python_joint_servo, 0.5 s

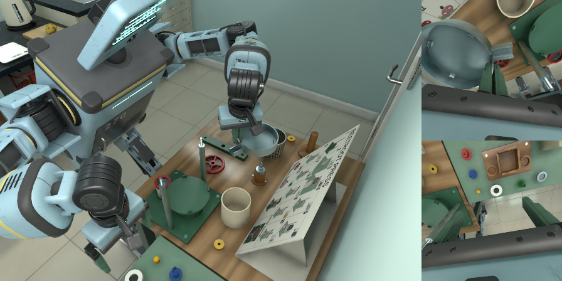R joints 139 60 -89 100 -78 104 -138, 503 -346 993, 0 0 -100, 0 -100 0, 110. L joints 140 14 -93 79 110 -103 19, 526 65 991, -11 11 -99, -72 -70 0, 3. Torso joints 333. Base. Camera 830 -473 1578, -43 58 -69, 82 58 -3
right.servo_j([2.434, 1.039, -1.562, 1.749, -1.367, 1.807, -2.405])
right.gripper.move(0.110)
left.servo_j([2.439, 0.251, -1.622, 1.373, 1.912, -1.800, 0.337])
left.gripper.move(0.003)
torso.move(0.333)
base.move(0.000, 0.000, 0.000)

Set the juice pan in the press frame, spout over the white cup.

right.servo_j([2.433, 1.039, -1.562, 1.750, -1.368, 1.806, -2.405])
left.servo_j([2.378, -0.029, -1.605, 1.341, 1.789, -1.732, -0.210])
left.gripper.move(0.000)
